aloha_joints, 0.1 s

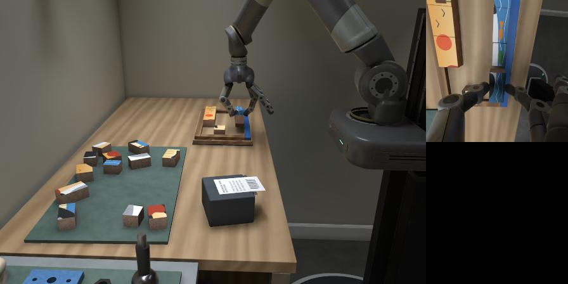R joints 10 34 -41 108 10 59 100, 429 -353 100, -4 0 -100, -100 -1 4, 30, tips 0 -28 176, 30 116 164, 0 26 178, -30 116 164. Torso joints 765. Base. Camera 457 1046 527, 5 -93 -37, -100 -5 0
[0.177, 0.586, -0.717, 1.880, 0.176, 1.024, 1.739, 0.20, 0.000, -0.028, 0.176, 0.030, 0.116, 0.164, 0.000, 0.026, 0.178, -0.030, 0.116, 0.164, 0.765, 0.000, 0.000, 0.000]

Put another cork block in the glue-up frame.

[0.179, 0.588, -0.718, 1.880, 0.177, 1.021, 1.740, 0.10, 0.000, -0.026, 0.175, 0.030, 0.115, 0.164, 0.000, 0.022, 0.178, -0.030, 0.116, 0.164, 0.765, 0.000, 0.000, 0.000]
